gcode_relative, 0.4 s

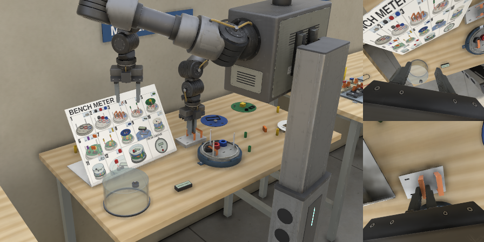R 438 -20 51, 0 0 -100, -16 -99 0, 12. L 431 340 318, 0 1 -100, -71 -71 0, 60. Base. Camera -636 1223 893, 61 -67 -43, -73 -68 1

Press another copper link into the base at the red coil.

T1 G91 G1 X0.1 Y-0.8 Z4.9 A0.0 B0.0 C0.0 S0.0
